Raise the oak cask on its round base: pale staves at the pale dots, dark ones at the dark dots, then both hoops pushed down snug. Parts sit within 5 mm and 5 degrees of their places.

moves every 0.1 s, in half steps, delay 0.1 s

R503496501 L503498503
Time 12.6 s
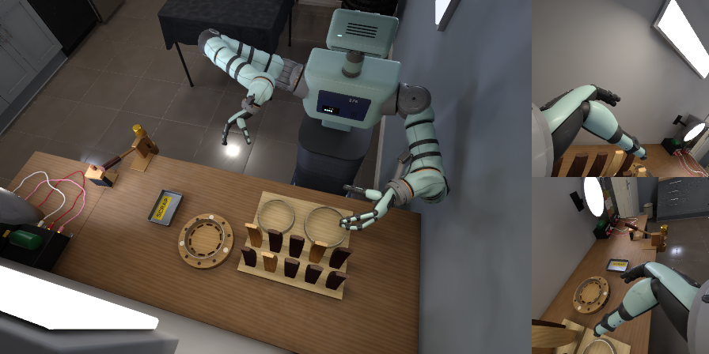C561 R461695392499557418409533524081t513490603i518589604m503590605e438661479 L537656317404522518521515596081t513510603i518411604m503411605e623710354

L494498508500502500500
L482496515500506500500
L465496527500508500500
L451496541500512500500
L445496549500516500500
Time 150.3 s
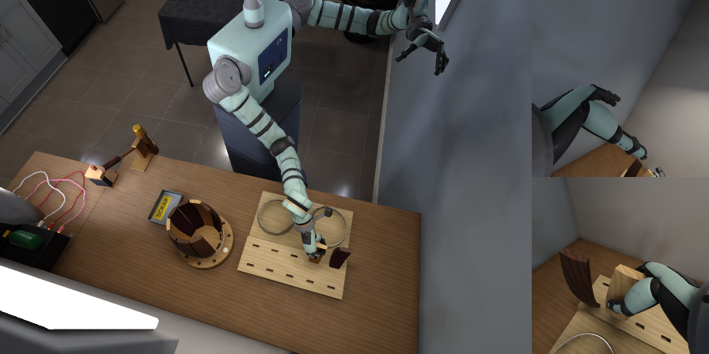C561 R532730309556583503474521406010t513525605i518548606m504549606e500713399 L588627401442522421423516561081t513510603i518411604m503411605e592669507

Rt500503499i500497499m500499499
Rt501509497i500495497m500498498
Rt502516495i499494496m500498497
Ri499493497m500496498
Ri499492497
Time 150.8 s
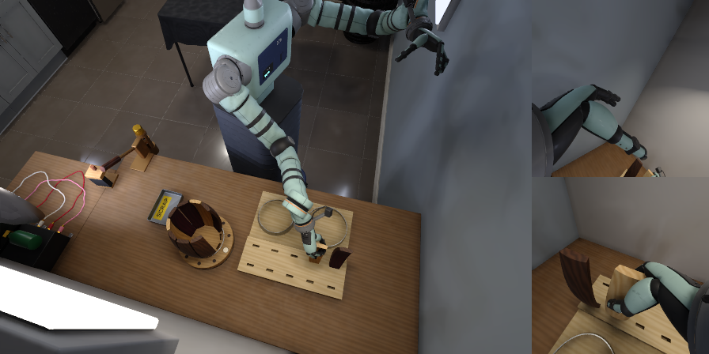C561 R532730309556583503474521406008t513527604i517547605m503548605e500713399 L588627401442522421423516561081t513510603i518411604m503411605e592669507

Rt501513496m500495498
hold
hold
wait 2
R498494502
R498486502
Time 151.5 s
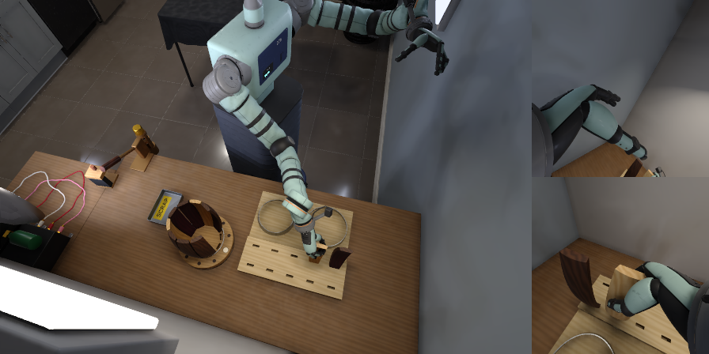C561 R532729309556583503474521406008t513527604i517547605m503548605e500713399 L588627401442522421423516561081t513510603i518411604m503411605e592669507

R498478502
R497466503
R497454503
R498454502
R498462502
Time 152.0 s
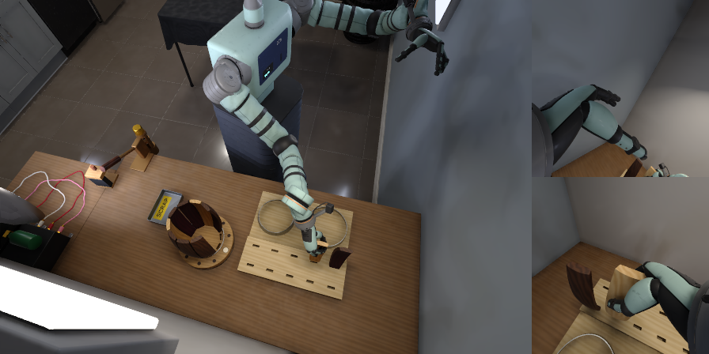C561 R532721309556583503474521406008t513527604i517547605m503548605e504709398 L588627401442522421423516561081t513510603i518411604m503411605e592669507

R498476502
hold
R498496500
hold
R496494501
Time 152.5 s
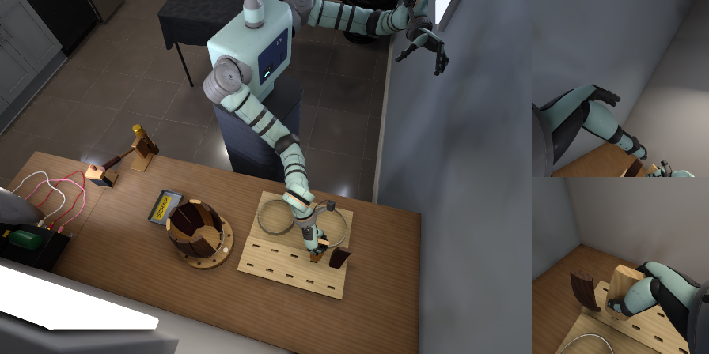C561 R532718309556583503474521406008t513527604i517547605m503548605e505708397 L588627401442522421423516561081t513510603i518411604m503411605e592669507

R486482501
R469470498500506500500
R443472494500522500500
R422482490500538500500
R418492489498548500500
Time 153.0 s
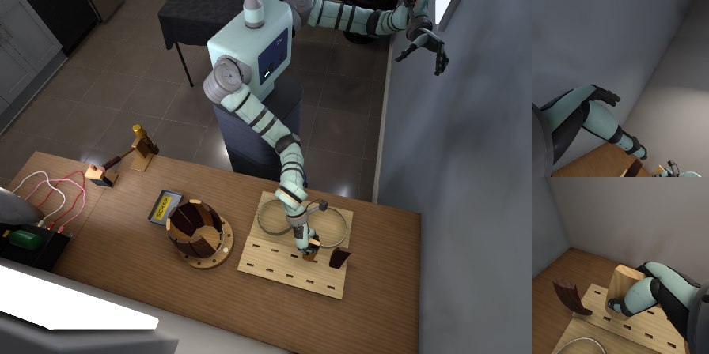C561 R520713307556582494460521411008t513527604i517547605m503548605e505707396 L588627401442522421423516561081t513510603i518411604m503411605e592669507

R418500489498556502500
R417502493500560502500
R418500501498562502500e493512506
R418498509498562502500e482520504
R417496516498560500500e486516501
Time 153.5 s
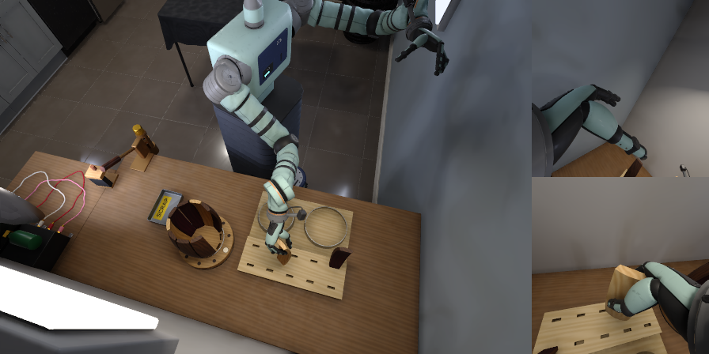C561 R497714305544583465418520446008t513527604i517547605m503548605e503710398 L588627401442522421423516561081t513510603i518411604m503411605e592669507

R420494517498560500500e498504500
R420494519500560502500e503496497
R421494521500560502500
R419494522500562502500
R418494520501562504500
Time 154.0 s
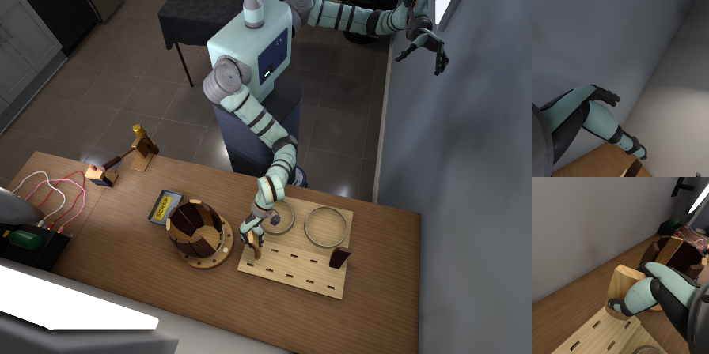C561 R474713309518583447402520499008t513527604i517547605m503548605e503709397 L588627401442522421423516561081t513510603i518411604m503411605e592669507

R418494520501560504500
R415494522500556502500
R411494523500550502500e485492468
R415498524500534502500e476506474
R425502524500516500500
